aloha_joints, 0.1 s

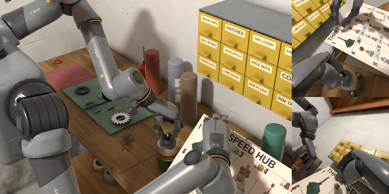R joints -10 22 41 120 109 -71 -56, 472 -358 1131, 62 55 -56, 40 39 83, 12, tips 17 32 124, 25 61 124, 6 61 124, -14 61 121. L joints 111 21 -110 110 49 -46 103, 447 -197 1032, 1 0 -100, -82 57 -1, 12, tips 18 -33 123, 25 -62 125, 6 -61 124, -13 -40 58. Torso joints 753. Base. Camera -139 -918 1780, 48 68 -54, 80 -60 -5
[1.932, 0.358, -1.927, 1.921, 0.848, -0.798, 1.803, 0.13, 0.018, -0.033, 0.123, 0.025, -0.062, 0.125, 0.006, -0.061, 0.124, -0.013, -0.040, 0.058, -0.182, 0.382, 0.711, 2.099, 1.904, -1.242, -0.982, 0.13, 0.017, 0.032, 0.124, 0.025, 0.061, 0.124, 0.006, 0.061, 0.124, -0.014, 0.061, 0.121, 0.753, 0.000, 0.000, 0.000]

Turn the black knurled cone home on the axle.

[1.981, 0.404, -2.027, 1.879, 0.847, -0.385, 1.426, 0.00, 0.020, -0.061, 0.110, 0.024, -0.045, 0.118, 0.006, -0.049, 0.118, -0.013, -0.041, 0.058, -0.180, 0.384, 0.713, 2.094, 1.906, -1.244, -0.983, 0.13, 0.017, 0.032, 0.123, 0.025, 0.061, 0.125, 0.006, 0.061, 0.125, -0.014, 0.061, 0.121, 0.753, 0.000, 0.000, 0.000]
